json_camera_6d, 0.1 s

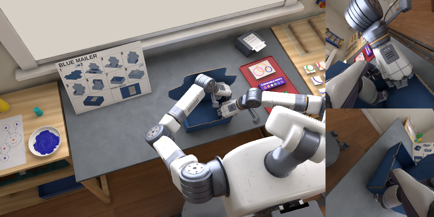R 335 36 1467, 9 20 97, -96 29 3, 3, tips 15 35 124, 24 53 122, 3 53 120, -13 59 120, -27 63 109. L 295 -40 1432, 2 43 90, -97 24 -10, 36, tips 15 -21 124, 20 -71 125, 4 -73 125, -12 -73 121, -27 -76 109. Base. Camera 1349, 0 -46 -89
{"right": {"position": [0.335, 0.036, 1.467], "rotation": [0.277, 0.935, -0.222, -0.957, 0.290, 0.028], "gripper": 0.003, "thumb": [0.015, 0.035, 0.124], "index": [0.024, 0.053, 0.122], "middle": [0.003, 0.053, 0.120], "ring": [-0.013, 0.059, 0.120], "little": [-0.027, 0.063, 0.109]}, "left": {"position": [0.295, -0.040, 1.432], "rotation": [0.258, 0.872, -0.416, -0.966, 0.240, -0.095], "gripper": 0.036, "thumb": [0.015, -0.021, 0.124], "index": [0.020, -0.071, 0.125], "middle": [0.004, -0.073, 0.125], "ring": [-0.012, -0.073, 0.121], "little": [-0.027, -0.076, 0.109]}, "base": [0.000, 0.000, 0.000]}

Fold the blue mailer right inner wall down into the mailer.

{"right": {"position": [0.336, 0.042, 1.481], "rotation": [0.282, 0.931, -0.231, -0.954, 0.297, 0.031], "gripper": 0.000, "thumb": [0.019, 0.073, 0.105], "index": [0.021, 0.040, 0.116], "middle": [0.005, 0.044, 0.115], "ring": [-0.012, 0.059, 0.120], "little": [-0.028, 0.064, 0.109]}, "left": {"position": [0.290, -0.031, 1.448], "rotation": [0.256, 0.869, -0.424, -0.967, 0.221, -0.130], "gripper": 0.039, "thumb": [0.014, -0.020, 0.124], "index": [0.021, -0.076, 0.127], "middle": [0.004, -0.074, 0.126], "ring": [-0.012, -0.073, 0.121], "little": [-0.027, -0.076, 0.109]}, "base": [0.000, 0.000, 0.000]}
